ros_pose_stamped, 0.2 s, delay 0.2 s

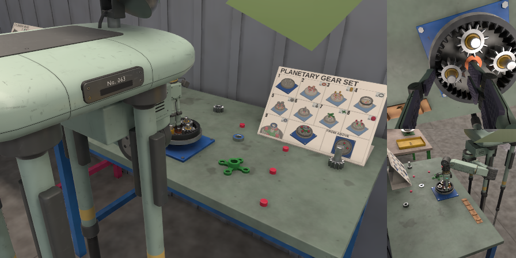R 524 168 93, 0 0 -100, -27 -96 0, 56. Base. Camera -328 -575 600, 72 54 -44, 60 -80 1
pose: {position: {x: 0.5245, y: 0.1679, z: 0.0932}, orientation: {x: -0.991, y: 0.136, z: 0.001, w: 0.001}}
gripper: {position: 0.0563}
base: {forward: 0.0000, left: 0.0000, turn_left: 0.000}

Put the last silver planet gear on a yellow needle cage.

pose: {position: {x: 0.5326, y: 0.1676, z: 0.1202}, orientation: {x: -0.991, y: 0.136, z: 0.001, w: 0.001}}
gripper: {position: 0.0603}
base: {forward: -0.0001, left: 0.0001, turn_left: 0.000}
